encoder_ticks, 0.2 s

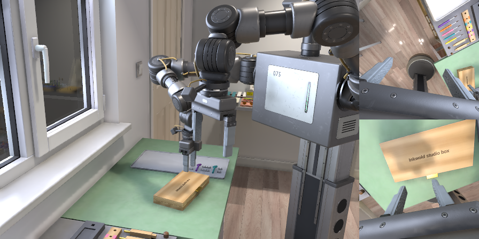R joints 90 46 -117 137 -71 -20 56, 338 -295 155, 0 0 -100, -85 -52 0, 55. L joints 128 10 -128 75 -72 44 149, 598 178 457, 0 0 -100, 0 -100 0, 110. Torso joints 808. Base. Camera 1089 809 756, -51 -81 -29, -85 53 2
3068,2577,717,3610,1241,1821,2687,55,3508,2164,594,2904,1230,2545,3746,110,808,0,0,2048

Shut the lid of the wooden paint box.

done
